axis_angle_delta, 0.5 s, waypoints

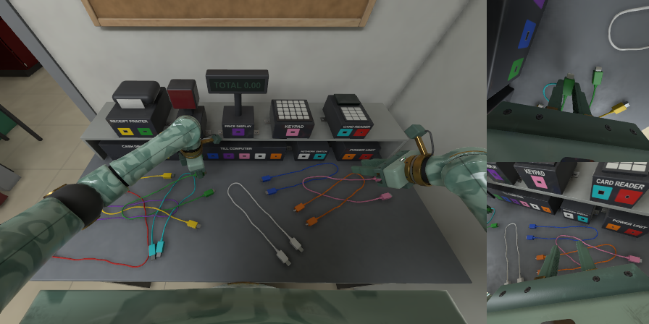R 429 -336 195, 58 36 -73, 52 -85 0, 33. L 499 161 58, 0 2 -100, -95 -31 -1, 18. Base. Head 0 53. Camera 120 0 628, 60 0 -80, 0 -100 0

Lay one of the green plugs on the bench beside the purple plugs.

right position: 0.0 0.0 0.0
left position: -5.1 11.0 11.8; rotation: -0.87 -0.33 0.38 18.5; gripper: 0.0
base: 0.0 0.0 0.0
